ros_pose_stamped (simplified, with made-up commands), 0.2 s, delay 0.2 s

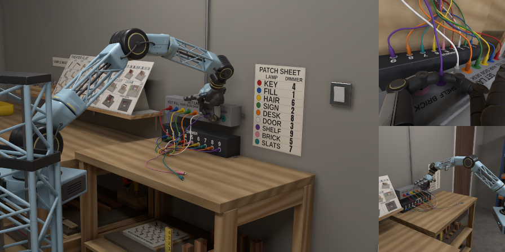R 905 -286 171, 37 38 -85, 38 77 51, 4, tips 0 -16 157, 30 127 155, 0 11 160, -30 126 155. Base. Camera -1297 -1089 573, 91 37 -19, 38 -93 1
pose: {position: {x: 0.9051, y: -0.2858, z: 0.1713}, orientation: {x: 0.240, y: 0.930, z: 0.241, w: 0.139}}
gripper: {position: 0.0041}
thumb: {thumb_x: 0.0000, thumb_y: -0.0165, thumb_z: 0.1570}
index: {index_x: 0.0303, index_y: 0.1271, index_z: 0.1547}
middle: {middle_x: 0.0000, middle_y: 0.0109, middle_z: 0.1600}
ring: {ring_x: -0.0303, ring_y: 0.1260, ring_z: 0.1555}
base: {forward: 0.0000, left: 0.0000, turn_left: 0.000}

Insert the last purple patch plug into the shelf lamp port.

pose: {position: {x: 0.9066, y: -0.2869, z: 0.1722}, orientation: {x: 0.240, y: 0.930, z: 0.241, w: 0.140}}
gripper: {position: 0.0018}
thumb: {thumb_x: 0.0000, thumb_y: -0.0175, thumb_z: 0.1570}
index: {index_x: 0.0303, index_y: 0.1271, index_z: 0.1537}
middle: {middle_x: 0.0000, middle_y: 0.0104, middle_z: 0.1606}
ring: {ring_x: -0.0303, ring_y: 0.1262, ring_z: 0.1553}
base: {forward: 0.0002, left: 0.0000, turn_left: 0.000}
